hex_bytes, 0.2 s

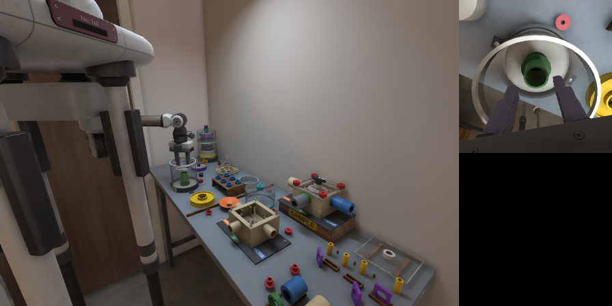R -242 370 977, 0 100 0, 96 0 -29, 45. Base. Camera 491, -1 31 95, 100 2 0

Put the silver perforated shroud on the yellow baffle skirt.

80F83268F7FE80781B976800800800
